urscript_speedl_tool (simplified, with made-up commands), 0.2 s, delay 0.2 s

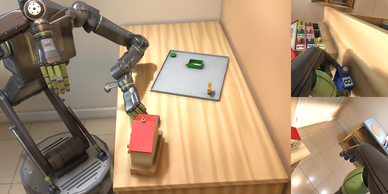R -300 640 945, 0 100 0, 43 1 -90, 96, tips 15 -12 123, 21 106 124, 4 106 125, -13 107 122, -28 104 102. L -49 978 1129, 63 76 -12, 19 0 98, 28, tips 15 -17 124, 15 -76 125, 6 -44 69, -10 -40 61, -21 -40 55. Base. Camera 1000, -3 61 79, 100 4 0

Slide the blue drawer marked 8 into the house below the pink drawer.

right: speedl(in_tool([0.002, -0.002, -0.001, 0.00, 0.00, 0.00]), a=5)
right: rq_move(0)
right: set_thumb([0.000, 0.000, 0.000])
right: set_index([0.000, 0.000, 0.000])
right: set_middle([0.000, 0.000, 0.000])
right: set_ring([0.000, 0.000, 0.000])
right: set_little([0.000, 0.000, 0.000])
left: speedl(in_tool([0.043, -0.075, -0.165, 0.02, -0.03, -0.02]), a=5)
left: rq_move(220)
left: set_thumb([0.000, 0.000, 0.000])
left: set_index([0.000, 0.000, 0.000])
left: set_middle([0.000, 0.000, -0.005])
left: set_ring([0.001, -0.005, -0.007])
left: set_little([0.000, -0.003, -0.006])
set_base([0.000, 0.000, 0.00])
